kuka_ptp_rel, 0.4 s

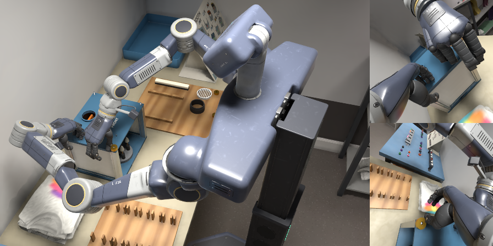R joints 12 94 -104 79 109 -41 -20, 477 99 1015, -1 0 -100, 19 98 0, 29, tips 16 28 123, 23 72 125, 6 72 125, -10 40 66, -21 39 60. L joints 22 71 -61 39 105 -86 -84, 601 104 1006, -1 -22 -97, 7 97 -22, 34, tips 15 -22 124, 21 -72 125, 4 -72 125, -12 -72 121, -27 -73 109. Torso joints 648. Base. Camera -188 720 2055, 34 -61 -72, -88 -48 0

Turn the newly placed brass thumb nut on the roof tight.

R: PTP_REL {A1 3.66, A2 0.54, A3 -0.05, A4 3.41, A5 0.09, A6 0.27, A7 -0.57}
R: GRIP(36.9)
R: SET_thumb({thumb_x 0.0, thumb_y -4.6, thumb_z 0.4})
L: PTP_REL {A1 0.15, A2 0.02, A3 0.01, A4 0.28, A5 0.01, A6 -0.05, A7 0.16}
L: GRIP(33.9)
SET_torso({t1 -0.8})
